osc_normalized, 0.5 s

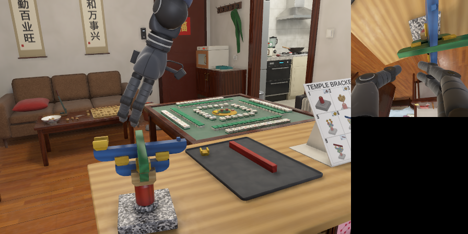R 721 326 258, 21 36 -91, -90 43 -4, 39, tips 0 -32 176, 15 30 178, -15 30 178. Base. Camera 61 411 430, 92 -28 -27, -30 -95 -4

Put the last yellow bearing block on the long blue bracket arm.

[0.307, -0.431, -0.158, 0.191, -0.150, -0.530, 0.49, 0.000, 0.000, 0.000, 0.000, 0.000, 0.000, 0.000, 0.000, 0.000, 0.000, 0.000, 0.000]
